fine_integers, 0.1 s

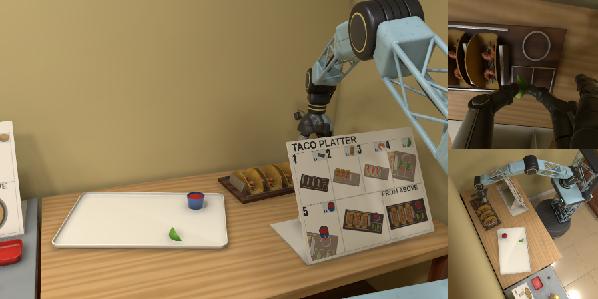R 905 -129 938, 0 0 -100, 20 -98 0, 11, tips 0 -19 176, 30 106 170, 0 15 178, -30 107 170. Camera -207 509 1461, 89 -26 -37, -27 -96 4
90522,-12874,93843,-31254,-3154,37,1102,0,-1898,17623,3034,10647,17020,0,1535,17802,-3034,10654,17018

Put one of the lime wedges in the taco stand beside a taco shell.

90644,-12947,91602,-31253,-3334,130,0,0,-1486,17484,3034,10730,16947,0,934,17602,-3034,10738,16944
